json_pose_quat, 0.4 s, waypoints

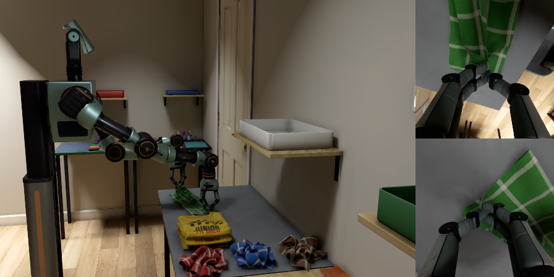R 634 -101 781, 3 5 -100, -87 50 0, 0, tips 0 -6 145, 12 3 146, -12 5 147. L 525 150 822, 0 -10 -100, -96 -29 3, 0, tips 0 5 145, 12 -4 147, -12 -2 147. Base. Camera 209 -1703 1413, 25 95 -18, 97 -25 1
{"right": {"position": [0.634, -0.101, 0.781], "rotation": [0.026, -0.501, 0.865, 0.012], "gripper": 0.000, "thumb": [0.000, -0.006, 0.145], "index": [0.012, 0.003, 0.146], "middle": [-0.012, 0.005, 0.147]}, "left": {"position": [0.525, 0.150, 0.822], "rotation": [0.039, 0.804, -0.593, 0.029], "gripper": 0.000, "thumb": [0.000, 0.005, 0.145], "index": [0.012, -0.004, 0.147], "middle": [-0.012, -0.002, 0.147]}, "base": [0.000, 0.000, 0.000]}

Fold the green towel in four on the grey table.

{"right": {"rotation": [0.030, -0.501, 0.865, 0.013], "thumb": [0.000, 0.019, 0.130], "index": [0.012, -0.015, 0.135], "middle": [-0.012, -0.017, 0.135]}, "left": {"position": [0.523, 0.148, 0.796], "rotation": [0.034, 0.829, -0.558, 0.025], "thumb": [0.000, -0.020, 0.130], "index": [0.012, 0.017, 0.136], "middle": [-0.012, 0.017, 0.135]}}
